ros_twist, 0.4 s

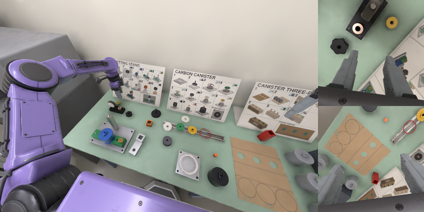R 353 -330 417, 0 0 -100, 64 77 0, 94. L 589 416 145, 0 0 -100, 92 39 0, 43. Base. Camera 126 19 649, 63 16 -76, 24 -97 0

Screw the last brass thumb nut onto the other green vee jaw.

right_twist: {linear: {x: 0.000, y: 0.000, z: 0.000}, angular: {x: 0.00, y: 0.00, z: 0.00}}
right_gripper: {position: 0.094}
left_twist: {linear: {x: 0.027, y: 0.079, z: -0.048}, angular: {x: 0.00, y: 0.00, z: 0.99}}
left_gripper: {position: 0.043}
cmd_vel: {linear: {x: 0.000, y: 0.000}, angular: {z: 0.000}}
